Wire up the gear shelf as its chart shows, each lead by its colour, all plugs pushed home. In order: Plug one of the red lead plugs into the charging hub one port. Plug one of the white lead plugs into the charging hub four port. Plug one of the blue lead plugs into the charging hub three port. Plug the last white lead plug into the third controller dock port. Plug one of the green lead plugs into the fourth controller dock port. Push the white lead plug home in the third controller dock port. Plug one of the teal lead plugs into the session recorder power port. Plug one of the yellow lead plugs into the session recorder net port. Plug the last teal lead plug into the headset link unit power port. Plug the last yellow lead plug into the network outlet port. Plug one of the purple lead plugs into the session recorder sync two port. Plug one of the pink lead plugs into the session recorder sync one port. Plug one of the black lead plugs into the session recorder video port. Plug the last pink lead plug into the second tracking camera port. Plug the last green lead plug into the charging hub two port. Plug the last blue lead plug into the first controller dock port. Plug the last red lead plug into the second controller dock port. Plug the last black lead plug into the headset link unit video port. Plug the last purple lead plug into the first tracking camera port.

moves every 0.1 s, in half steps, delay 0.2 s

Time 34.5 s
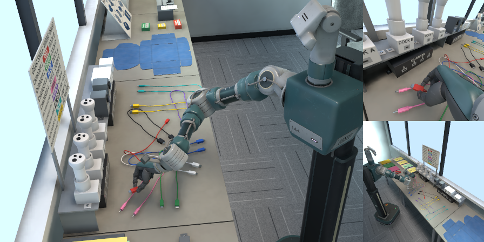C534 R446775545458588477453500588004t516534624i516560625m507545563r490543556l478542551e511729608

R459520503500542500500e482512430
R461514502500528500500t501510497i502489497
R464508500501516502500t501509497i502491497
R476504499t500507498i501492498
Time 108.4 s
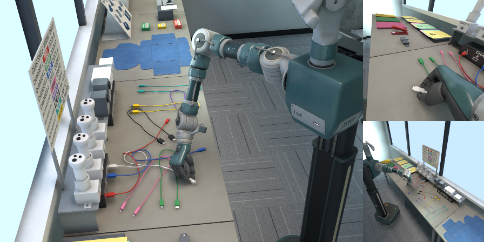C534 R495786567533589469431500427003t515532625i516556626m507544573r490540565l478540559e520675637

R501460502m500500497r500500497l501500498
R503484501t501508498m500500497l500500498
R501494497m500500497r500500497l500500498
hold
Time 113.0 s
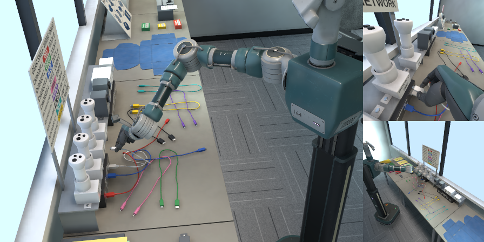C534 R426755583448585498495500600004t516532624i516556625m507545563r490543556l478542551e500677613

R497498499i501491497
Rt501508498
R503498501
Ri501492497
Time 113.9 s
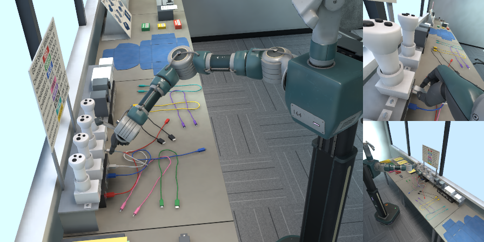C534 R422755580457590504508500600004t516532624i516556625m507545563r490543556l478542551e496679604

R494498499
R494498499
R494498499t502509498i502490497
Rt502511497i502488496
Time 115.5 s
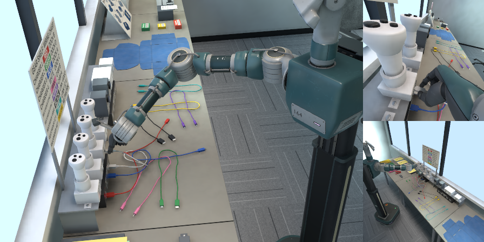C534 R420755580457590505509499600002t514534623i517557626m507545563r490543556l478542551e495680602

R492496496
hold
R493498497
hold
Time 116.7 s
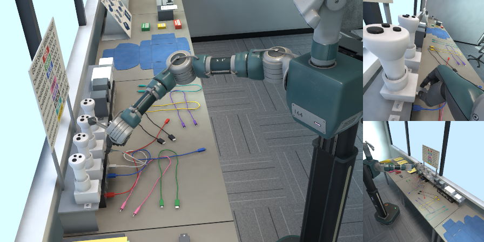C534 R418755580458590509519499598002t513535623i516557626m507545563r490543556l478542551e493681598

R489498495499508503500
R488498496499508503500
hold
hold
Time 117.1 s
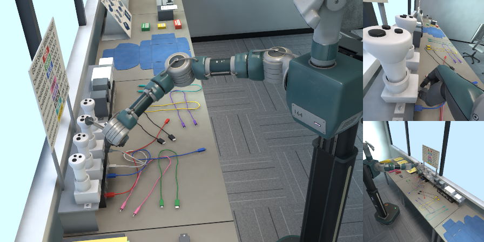C534 R417755580459590512526499597001t513536623i516558626m507545563r490543556l478542551e492680594

hold
R499498498t505509497i502486495
R503498498500500500500t499500500i500500501
R503498498t499499500i500501500
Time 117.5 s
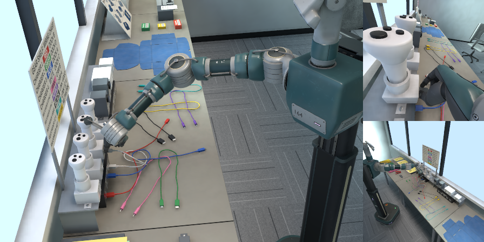C534 R417755580459590513527499596001t514536623i516558626m507545563r490543556l478542551e492681593

R509496499500498500500t500498500i500501499
R533478502500488500500t500497500i500500498
R555462504500476500500t500497500i500502498
R559464506500468500500t500491501i499510499m500498503r500499504l500499503
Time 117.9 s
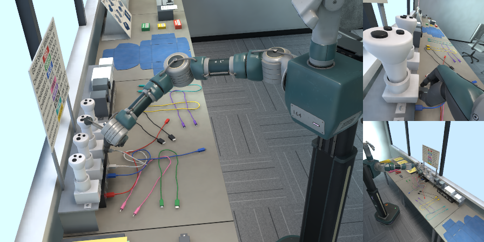C534 R418754579459590512525499597004t513534623i515561627m507545563r490543556l478542551e492680594

R552480506500466500500t501492501i499509500m500499503
R537492502500470500500t502495501i500505500m500499507r500498507l501498506
R527496501500476500500l500499503
R517498501500486500500t501499500m500500503r500501503l500500503
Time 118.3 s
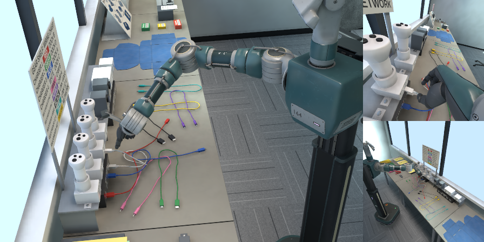C534 R429748580457590502503499600015t514527624i515569626m507544566r490542559l478541554e498675610

R510498501500494500500m499500502r500500502l500500502
R507498500m499500502r500500502
R504498499
R503498501500500500500m500500502l501500501
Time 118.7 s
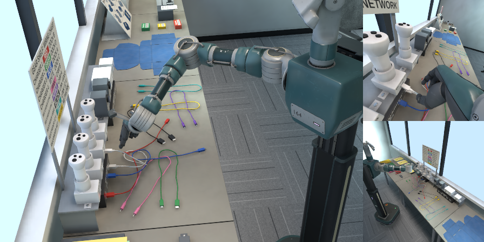C534 R432748580457590498494499600016t515525624i515569626m506544570r490541564l478540558e501674616

Rm500500502r500499501
R510496501i500498499m500500503l501499501
R546480501t500504499i500493498m500500501
R580464502t500501500i499499500m500500501
R577466504t501506499i501494499m500500499r500500499
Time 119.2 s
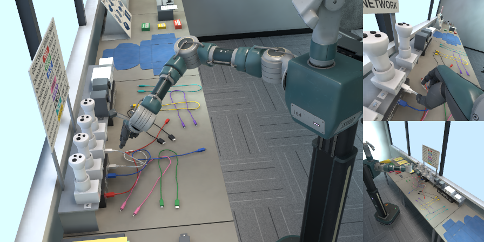C534 R433748581457590498493499600016t515525624i515569626m506543573r490540566l479540559e502674616

R553478503t501513497i502487497m500500497r500500497l500500498
R524490501t500499500i500502500m500500501r500500501l500500501
Rt500495501r500500501l500500501
hold
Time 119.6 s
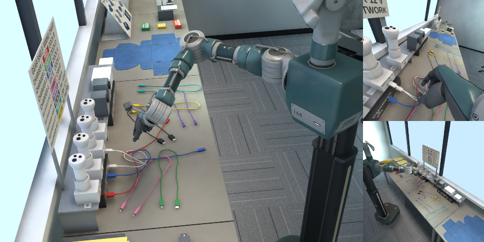C534 R447742581457590498493499600006t515532623i516561624m506543573r490540565l479539559e507673624

Rt500496501
hold
Rt499495501i499506501
Rt500484502i499518502
Rt500473501i500527501
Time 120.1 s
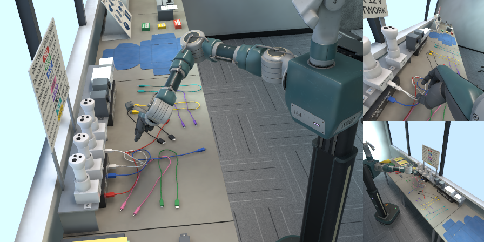C534 R447742581457590498494499600014t515526624i515567625m506543575r490540566l479539560e507673624

Rt501470499i500531498
Rt501478498i501522497
Rt500486497
hold
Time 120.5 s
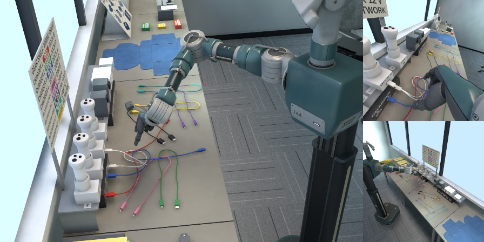C534 R447742581457590498494499600052t515502626i515594626m506543575r490540566l479539560e507673624

hold
Rt500502500i500499500
R499502498498500501500t500510501i500494501
R494506499t500515501i500489501
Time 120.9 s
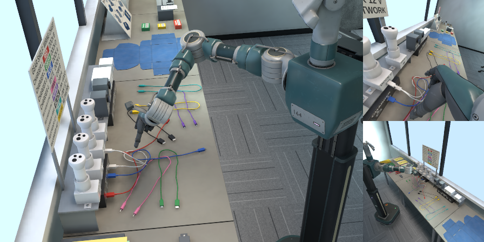C534 R447742581457590498494499600071t515488623i515604624m506543575r490540566l479539560e507673624

R492510498499500503500t500514498i500491500
R490510499t500512491
R491508501499500503500t500513483i499493491
R493508500499500503500t500510485i499490485
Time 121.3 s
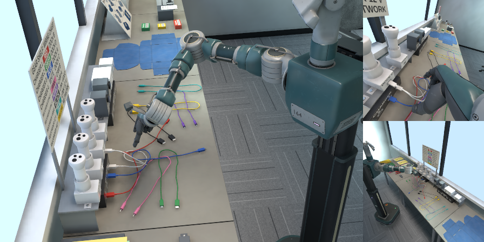C534 R446743581457590497494500600050t515502624i516592626m506543575r490540566l479539560e507673624

R493510500t501510490i501489483
R492510498499500503500t501511496i502490489e492494491
R492508498501500504500t501511499i502490496e494498492
R493506500t501510500i501490499e497504495
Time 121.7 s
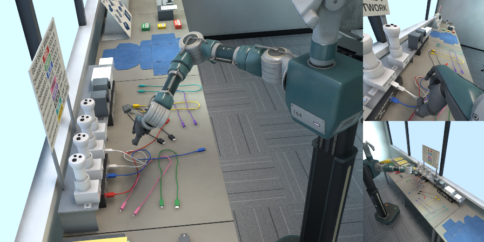C534 R443745581455589497494500600030t516517607i515580612m506543575r490540566l479539560e506674622

R494510502501500502500i501489500e497506495
R493510500499500503500i500495500e496506493
R492508498499500503500t500502500i500495500e496504493
R493508500499500503500t499495499i500498499m500500499e496502493
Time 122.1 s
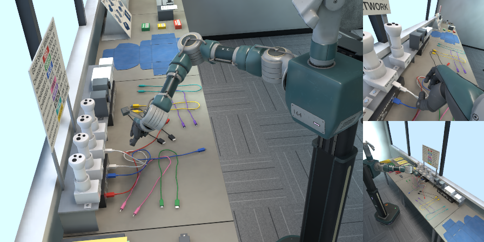C534 R441748581454589497494500600012t517529607i517567608m506543575r490540566l479539560e505674621

R493508500499500503500t500500498i501493497m500500498r500501498l500501498
R493508500t500501500i500499500m500501500r499500500l500501500
R490508499501500502500t500502499i500498499m500501500r500500499
R490506499t501507498i501494498m500500498r500500498l500500498
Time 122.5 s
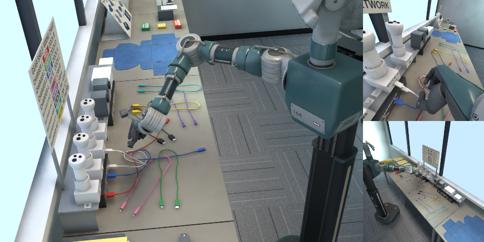C534 R438750581452588497494500600010t517528606i518563607m506543574r490540566l479539559e504674620

R490506499t500501500i500499500m500500501r500500501l500499500
R488504501t501505499i501497499m500500499r500500499l500500499
R477504498499500503500t500498502i499505502m500500502r500500502l500500501
R467506498l500500501
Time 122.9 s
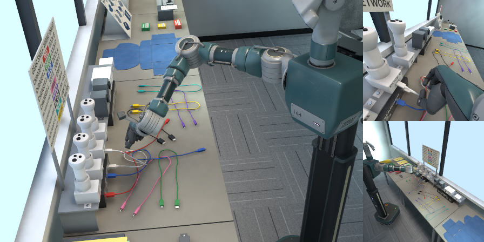C534 R436752581451587497494499600002t518533605i519558606m506543572r490540564l478539558e503675618

R473504496
R486500497
R497498499l501500500
hold
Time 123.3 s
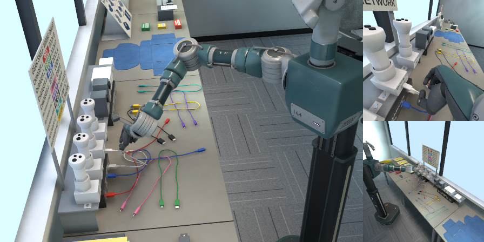C534 R430753581451587497494500600006t518532606i518562607m506543574r490540566l478539559e501676615

hold
hold
R494508494
R484518491
R480526492
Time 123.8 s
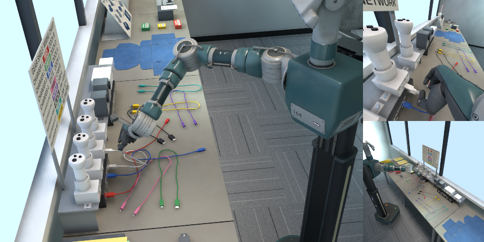C534 R429753581450587497494500600006t518532606i518563607m506543574r490540566l479539559e501676615

R483526497
R490518499
R498510501
R503504501
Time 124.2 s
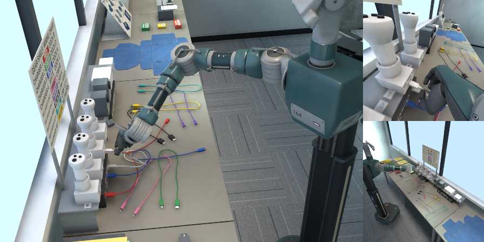C534 R425758580451587497494500600006t518532606i518563608m506543574r490540566l479539559e498679610

hold
hold
hold
Rt500505500i501495500
R503498501
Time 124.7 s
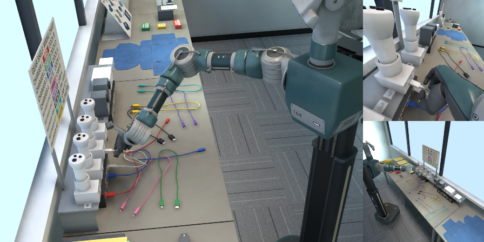C534 R424760580450587497494500600006t518532606i518563608m506543574r490540566l479539559e498680609

R501498502
Ri500495500
Ri500495500
R502496503t500501500
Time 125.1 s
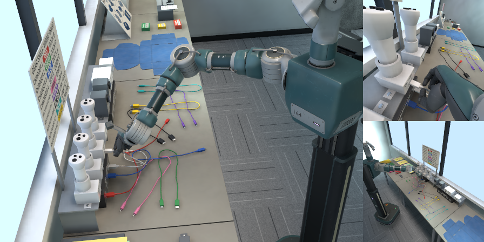C534 R424760580450587497494500600000t518536606i519558608m506543574r490540566l479539559e498680609

Rt500502500i501495500
R502496503t500501499i500498499
R496498501t501504498i501495498m500500498r500500498l500500499
R489498498l500500498
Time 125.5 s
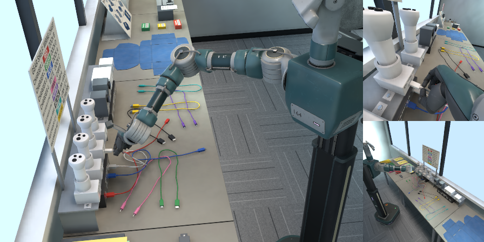C534 R424760581450587497494500600000t517537607i519553608m506543574r490540566l479539559e498679610

R485498496t501505498m500500497r500500497
R482498495498498501500t501505497i501494497m500500497l500500498
R477498494t501506497r500501498l500501498e494498487
R472500494i501493496m500500498r500501498e492498484
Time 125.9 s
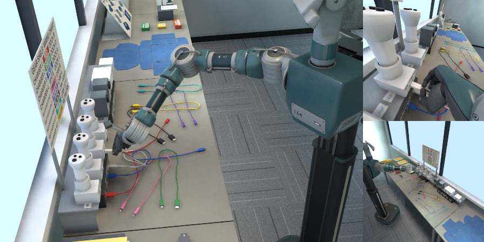C534 R423760581451587497494499600000t517537607i519554608m506543572r490540564l479539558e498680609

R471498493t501508496i501492496m500500498r500501498l500501498
hold
hold
R486498497t501509496i502490496m500501499r500500499
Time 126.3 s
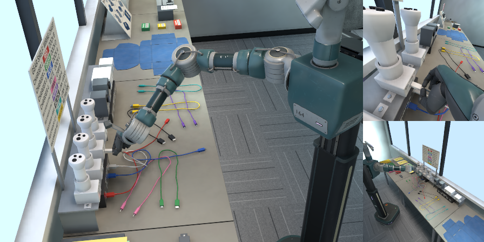C534 R423760581451587497493500600000t517537606i519554607m507543569r490541561l478540555e498680608

R499498498
R501500497500500500500t501510495i502489494m500500498r500501498l500500499
R498500497t501511494
R491498494
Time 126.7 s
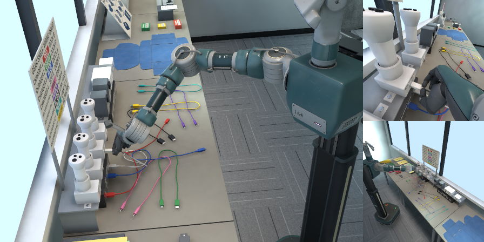C534 R423760581450587496493500600000t517537606i519553608m507544568r490541560l478541555e498679609

R484498494t501513493i502488492m500501499r500500499l501500499
R478498493
R473500492t501514493i502487492m500501499r499500499l500501499
R470500491499498503500
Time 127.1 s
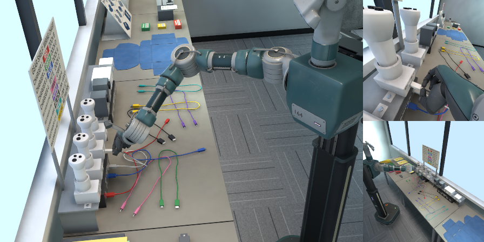C534 R423760581451587497494500600000t517537606i519554608m507544566r490542559l479541553e498679609

R467500491t502515492i503486491m500500498r500501498l500501499
hold
Rt502516491i503484490l500500499
R468500492
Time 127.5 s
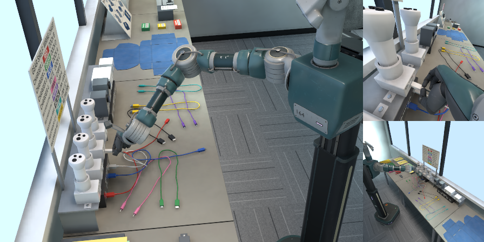C534 R423760581450587497494500600000t517537606i519554607m507545564r490542557l478542552e497680608

hold
R469500494
R483496497
R496494498500500500500
R499494498
hold
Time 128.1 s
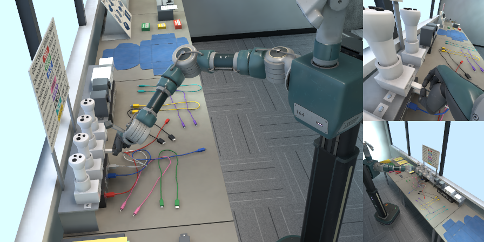C534 R423760581450586497493500600000t517537606i519554607m507545564r490543557l478542552e498680608

R489496495
R483496492
R478498493498498501500
R474498493
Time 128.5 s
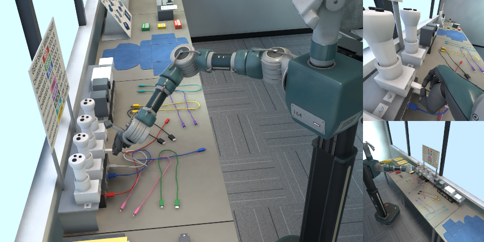C534 R423760581451587497494500600000t517537606i519554608m507545564r490543557l478542552e498680609

R471500493
R467500491499498503500
hold
hold
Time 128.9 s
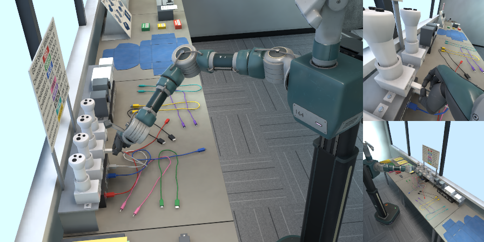C534 R423760581451587497494500600000t517537606i519554608m507545564r490543557l478542552e498680608

R486498497t502512494i503488493m500500499l500500499e496492498
R502496499500500500500t501504498i501495498m500500499l500500499
R506498498t500499500i500501500m500500501l500500501
R508496497t500498500m500500501l500500501
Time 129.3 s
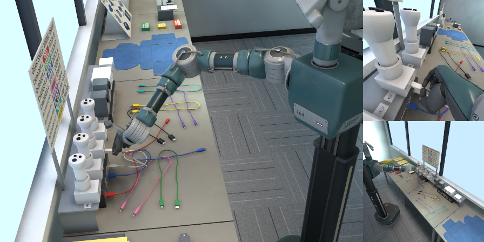C534 R423760581450586497493500600000t517537606i519554608m507545563r490543557l478542551e498680608

R519480497t500497500i500502500
R536466500t500497500i500503500
R560464503t500494501i499507500m500500501r500499501l501499501
R575472505t500490501i499511500m500499505r500498504l500500501
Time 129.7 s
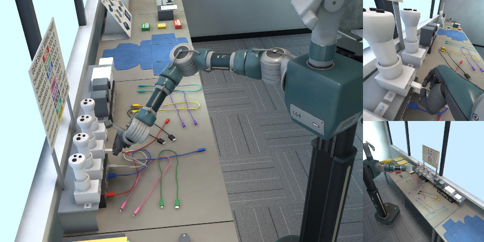C534 R424759581450587497493500600000t517536606i519555608m507545564r490543556l478542552e498678610

R577486504t500493500i499509500m500500506l501498503
R570498504i499506500m500500506r500497504l501498504
R557504503m500500505r500499505e521516524
R545502503m500499504e522520526
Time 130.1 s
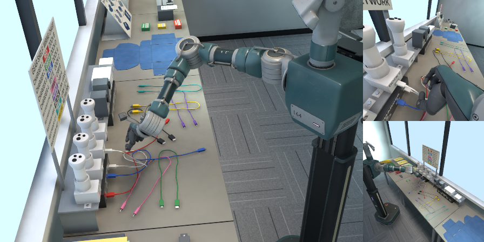C534 R438753582450587497493500600013t517527607i518565608m507544568r490541560l478541553e504676619

R527500504r500501504l500500502e516516516
Rr500500502e505508504
Rl500500502
Rm499500501r500500501
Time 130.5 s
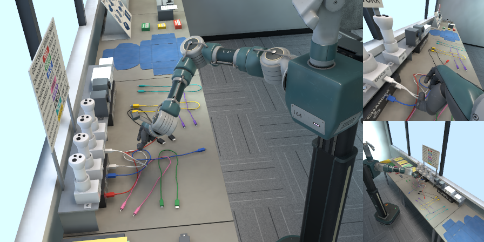C534 R447754583450587497493500600014t517526606i517568608m507543573r490540565l479539557e508679624

Rl501500502
Rt500497505i499504506
Rt501488514i498515515
Rt500474518i498529516
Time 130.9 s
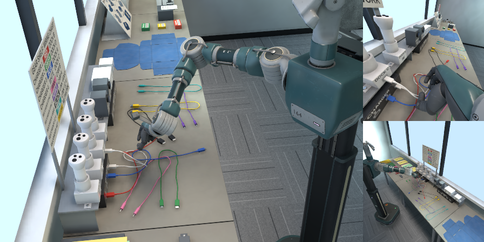C534 R447754583451587497494500600014t517526606i517568608m506543574r490540566l479539559e508679624

Rt500468512i499532509
Rt499475504
Rt498486499
Rt498494499
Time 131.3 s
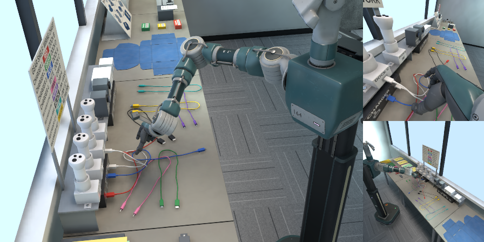C534 R447754583451587497494500600060t518497625i515601625m506543574r490540566l479539560e508679624

Ri500501500
hold
R506500494500494500500t499508501i500489502
R514506481500480500500t499514501
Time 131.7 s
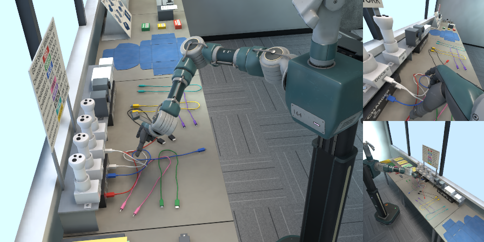C534 R447754583451587497494500600071t516488623i515606624m506543574r490540566l479539560e508679624

R520514469502464499500t499516501i500489501
R527518461502452499500t500513500i500490500
R529520457502446499500t500513500i500489500
R528522452501444497500t500514500i500489500
